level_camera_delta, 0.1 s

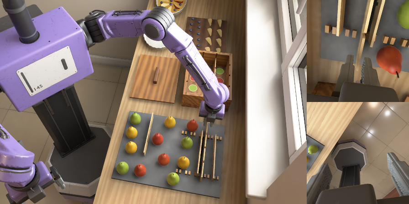R -301 806 245, 0 100 0, -80 0 -60, 94. L 225 1126 649, 0 100 0, -98 0 19, 16. Base. Camera 1205, -1 83 56, 100 1 0

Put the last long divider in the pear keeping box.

R499500500 L499519499500500499500 B500500500
